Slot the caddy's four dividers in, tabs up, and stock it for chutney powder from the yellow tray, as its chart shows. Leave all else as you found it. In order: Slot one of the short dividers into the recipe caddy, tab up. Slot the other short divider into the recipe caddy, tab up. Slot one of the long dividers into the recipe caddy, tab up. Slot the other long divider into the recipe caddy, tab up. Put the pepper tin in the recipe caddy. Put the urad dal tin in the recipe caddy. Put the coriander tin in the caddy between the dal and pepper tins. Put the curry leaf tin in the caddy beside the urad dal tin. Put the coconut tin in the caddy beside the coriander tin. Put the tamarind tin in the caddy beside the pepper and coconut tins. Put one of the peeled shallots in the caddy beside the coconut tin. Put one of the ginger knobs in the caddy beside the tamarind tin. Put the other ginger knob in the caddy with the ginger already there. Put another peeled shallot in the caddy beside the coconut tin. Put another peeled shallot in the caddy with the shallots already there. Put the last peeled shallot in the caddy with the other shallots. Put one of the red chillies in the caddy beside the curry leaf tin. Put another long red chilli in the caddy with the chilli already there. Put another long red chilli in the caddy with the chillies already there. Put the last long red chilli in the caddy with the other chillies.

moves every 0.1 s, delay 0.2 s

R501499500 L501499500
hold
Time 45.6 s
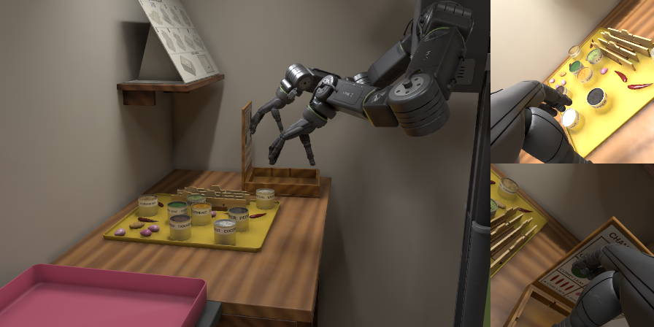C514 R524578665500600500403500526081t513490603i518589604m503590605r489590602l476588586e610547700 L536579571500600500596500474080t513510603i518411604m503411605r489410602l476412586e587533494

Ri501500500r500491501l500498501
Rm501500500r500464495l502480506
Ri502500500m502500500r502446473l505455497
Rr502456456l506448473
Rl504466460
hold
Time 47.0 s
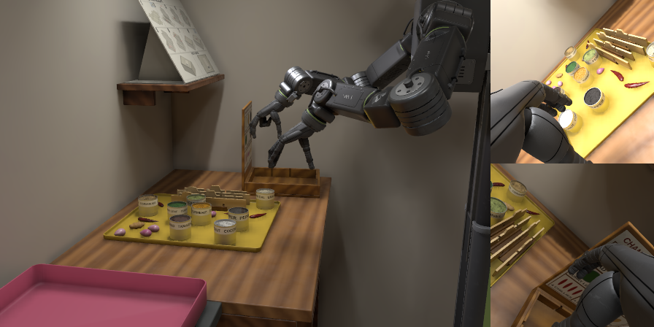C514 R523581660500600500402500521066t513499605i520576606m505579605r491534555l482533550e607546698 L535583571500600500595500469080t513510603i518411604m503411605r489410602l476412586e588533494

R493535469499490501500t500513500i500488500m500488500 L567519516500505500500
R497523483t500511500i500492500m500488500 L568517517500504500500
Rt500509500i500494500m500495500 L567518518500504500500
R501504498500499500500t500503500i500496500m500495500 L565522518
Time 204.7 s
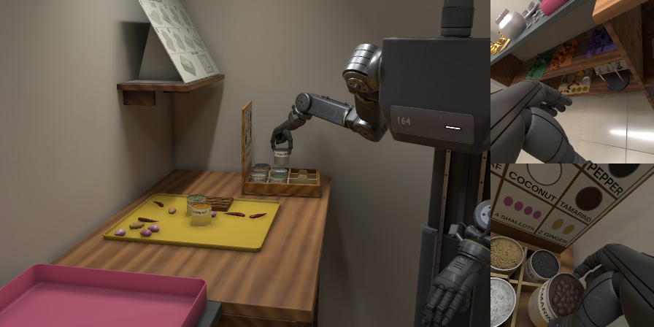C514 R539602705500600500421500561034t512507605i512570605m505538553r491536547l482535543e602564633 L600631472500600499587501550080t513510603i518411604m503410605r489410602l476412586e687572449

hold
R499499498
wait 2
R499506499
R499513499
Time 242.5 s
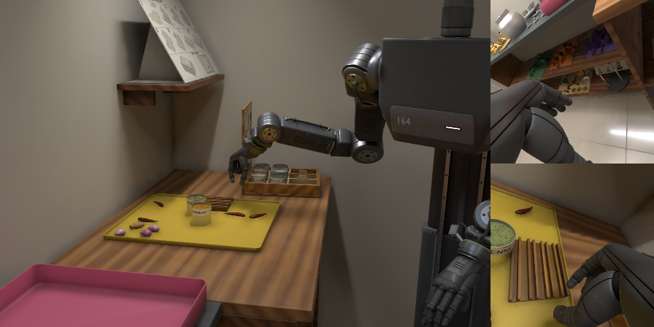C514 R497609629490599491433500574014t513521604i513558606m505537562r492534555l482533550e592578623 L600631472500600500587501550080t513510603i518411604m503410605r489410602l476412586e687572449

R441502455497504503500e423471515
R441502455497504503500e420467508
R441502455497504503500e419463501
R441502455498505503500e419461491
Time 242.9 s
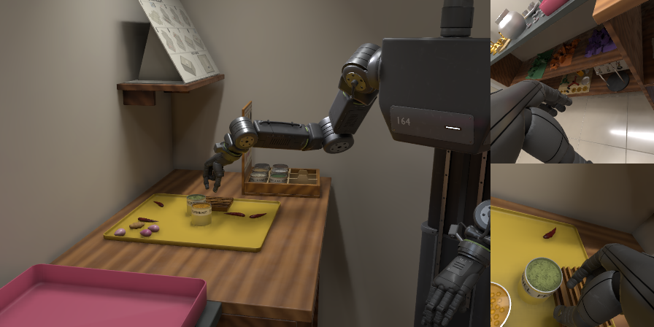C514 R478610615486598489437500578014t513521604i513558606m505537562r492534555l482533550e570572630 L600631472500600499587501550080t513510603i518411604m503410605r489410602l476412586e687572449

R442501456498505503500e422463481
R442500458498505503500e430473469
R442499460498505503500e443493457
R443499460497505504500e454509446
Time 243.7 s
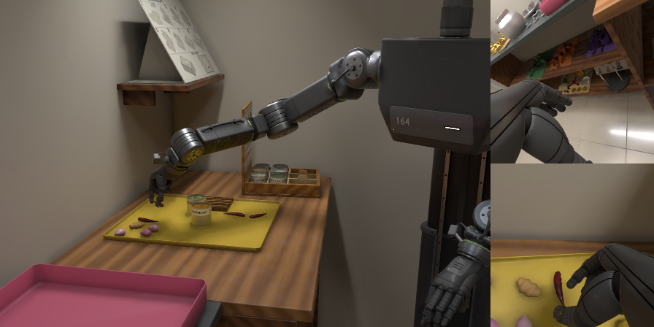C514 R442612589480597487446500584014t513521604i513558606m505537562r492534555l482533550e528561614 L600631472500600499587500550080t513510603i518411604m503410605r489410602l476412586e687572449

R496499492499500501500
hold
hold
hold
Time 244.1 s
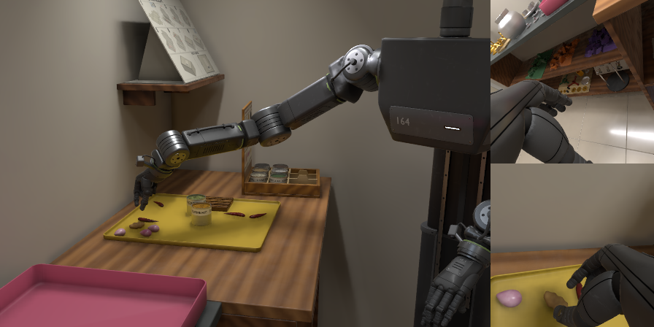C514 R434612583478597487446500584014t513521604i513558606m505537562r492534555l482533550e524563605 L600631472500600500587500550080t513510603i518411604m503410605r489410602l476412586e687572449

hold
hold
R502499500
R503499501
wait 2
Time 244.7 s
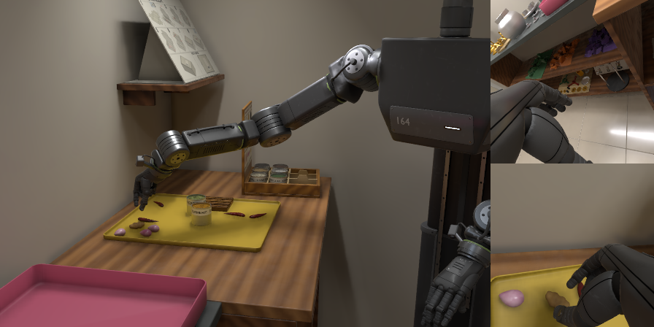C514 R434612582478597486446500584014t513521604i513558606m505537562r492534555l482533550e524563605 L600631472500600500587500550080t513510603i518411604m503410605r489410602l476412586e687572449

hold
R497503504500495500500t500498500i500501499
R493508508500490500500t500495500i500505499
R489518511500486500500
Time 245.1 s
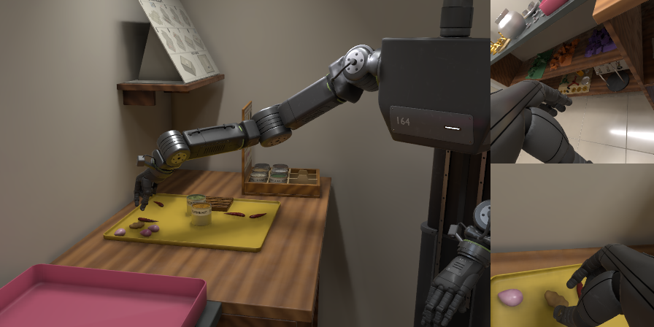C514 R435612583478597486446500584014t513521604i513558606m505537562r492534555l482533550e524563605 L600631472500600500587500550080t513510603i518411604m503410605r489410602l476412586e687572449

R489527512500486500500
R493531509500489500500
R497529505
R500524501
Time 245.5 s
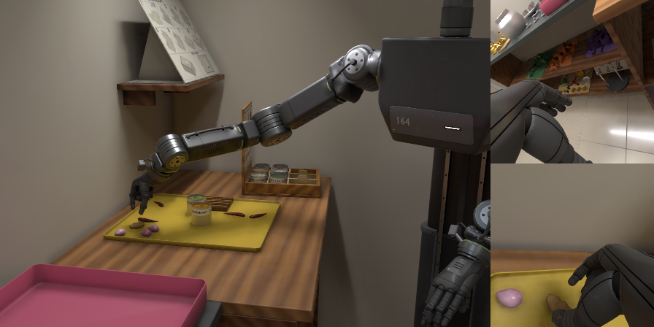C514 R432617585480597483437500578021t513516605i513563605m505537562r492534555l482533550e524563606 L600631472500600500587500550080t513510603i518411604m503410605r489410602l476412586e687572449

R501518500
R501512500
hold
hold
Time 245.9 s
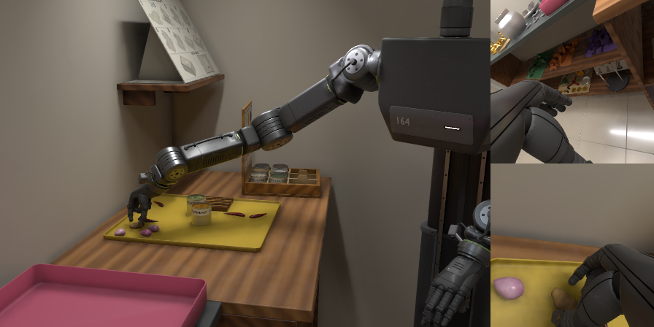C514 R431626586481597482433500574022t513516604i513563605m505537562r492534555l482533550e525565603 L600631472500600500587500550080t513510603i518411604m503410605r489410602l476412586e687572449

hold
hold
Rt500504500i500498500
Rt500506500i500496500
hold
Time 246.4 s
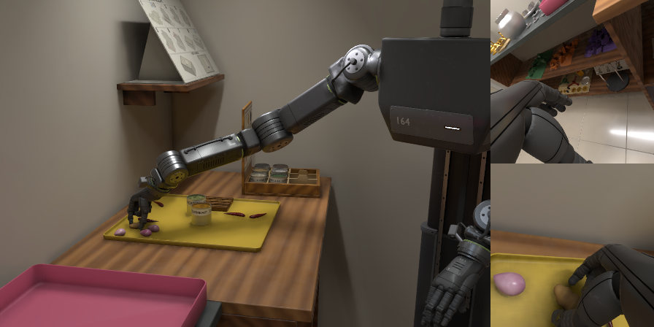C514 R431627587481597482433500574022t513516604i513563605m505537562r492534555l482533550e525566602 L600631472500600500587500550080t513510603i518411604m503410605r489410602l476412586e687572449

Rt500505500i500497500
Rt500504500i500497500
Rt500504500i500497500
Rt500504500i500497500
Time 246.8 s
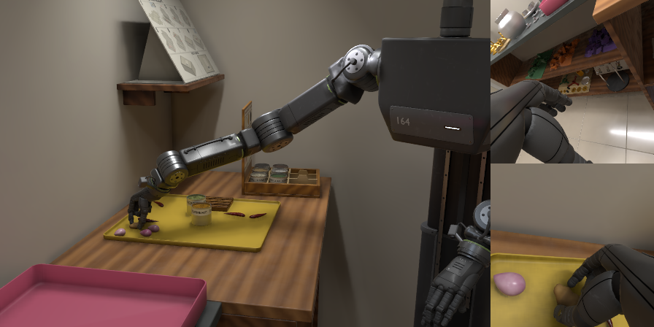C514 R431627587481597482433500574014t513522605i513560605m505537562r492534555l482533550e525566602 L600631472500600500587500550080t513510603i518411604m503410605r489410602l476412586e687572449

Rt500500499i500501500
Rt500504499i500497500m500500499r500500499l500500499
Rt500506498i500494499m500500497r500500497l500500498
Rt500505499i500495499
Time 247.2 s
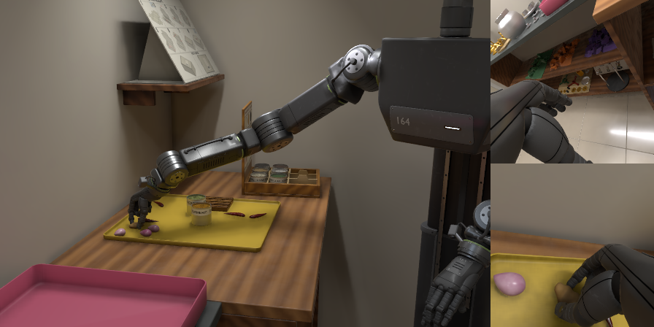C514 R431627587481597482433500574011t513524605i513559605m505537562r492534555l482533550e525566602 L600631472500600500587500550080t513510603i518411604m503410605r489410602l476412586e687572449

R501498500t500505499i500495499m500500497l501500498
R501496500m500500497r500500498l501500498
R501486500r500500498
R503475501t501506499i501494499m500500498l500500498
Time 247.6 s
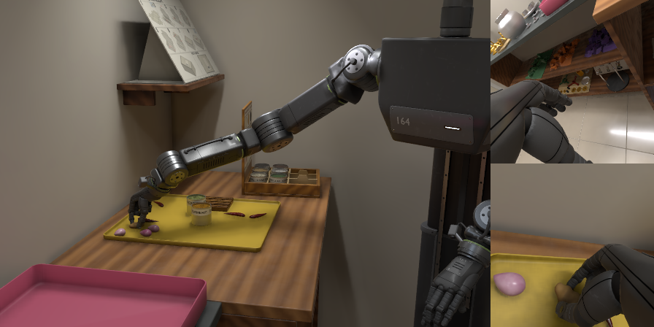C514 R431627587481597483433500574009t513525604i513558605m505537559r492534553l482533548e525566602 L600631472500600500587500550080t513510603i518411604m503410605r489410602l476412586e687572449

R509461506m500500498r499501498
R519454512l500501499e509476541
R534460523501500501500t501506498l500501499e519468556
R549472531501499501500i501493498r500501499e526458564
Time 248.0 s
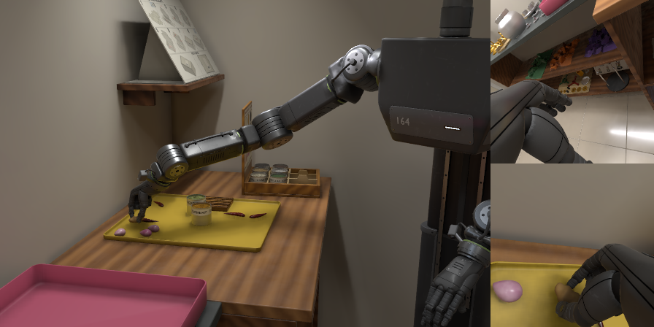C514 R431622587481597482433500574009t513526604i513558605m505537556r492534551l482533546e525564606 L600631472500600500587500550080t513510603i518411604m503410605r489410602l476412586e687572449

R559484535e534458563
R564490536501498500500e542465557
R564492536e554483548
R564493539501498500500e566500540
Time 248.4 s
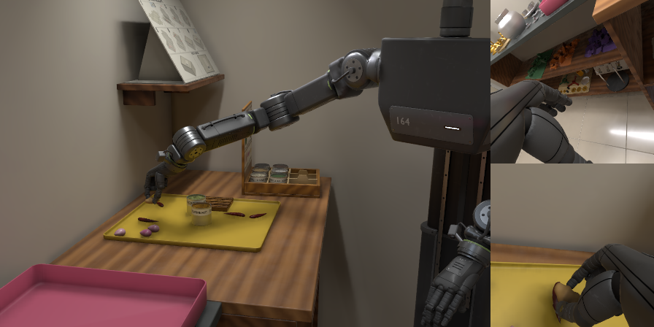C514 R443612596479596483433498574009t513526604i513557605m505537555r492535549l482534545e533554624 L600631472500600500587500550080t513510603i518411604m503410605r489410602l476412586e687572449

R562492544501498501500e575509533
R562492549502498501500e584518524
R561493552503498502500e589525512
R560494553503499502500e592530501
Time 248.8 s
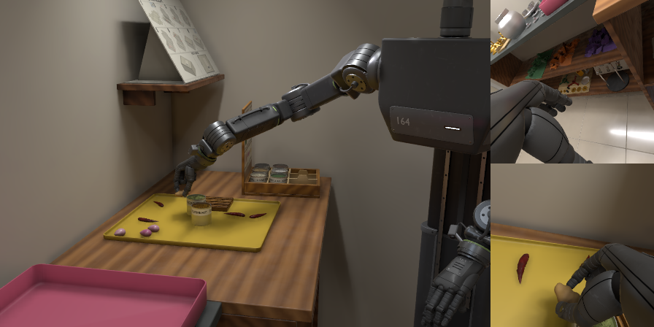C514 R463610606480596483431498572009t513525604i513557605m505537555r492535549l482534545e551551637 L600631472500600500587500550080t513510603i518411604m503410605r489410602l476412586e687572449

R559496554503499502500e590531490
R558497554503499502500e586528482
R558498555503498502500e581523476
R557499555503498503500e574519472
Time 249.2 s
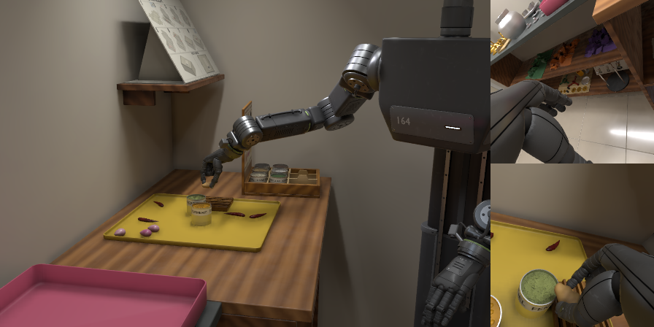C514 R481608622478596484429496571009t513525604i513557605m505537555r492535549l482534545e578559640 L600631472500600499587500550080t513510603i518411604m503410605r489410602l476412586e687572449

R557499555503498503500e566515469
R556499554503498503500e558509470
R556499554503498502500e551498477
R555499554503498502500e544493480
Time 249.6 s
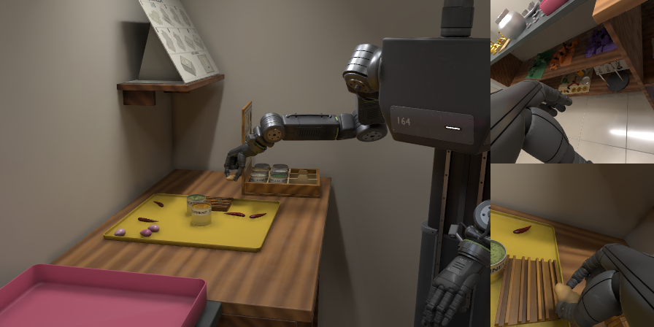C514 R498608639476596486428492569009t513525604i513557605m505537555r492535549l482534545e601566632 L600631472500600500587500550080t513510603i518411604m503410605r489410602l476412586e687572449

R554499554503498502500e537494481
R554498554503498503500e530499479
R554499554503498503500e523504479
R554498554503497503500e516508480
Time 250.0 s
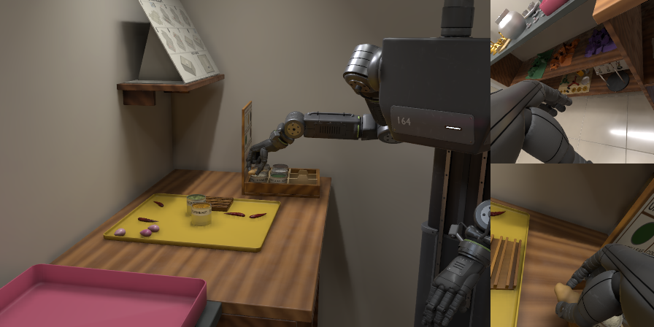C514 R515607655474596488426489567009t513525604i513557605m505537555r492535549l482534545e616565625 L600631472500600499587501550080t513510603i518411604m503410605r489410602l476412586e687572449

R554499554e507513482
R554499553503497502500e499515486
R554499552503497502500e497509493
R554499552503497502500e496502502
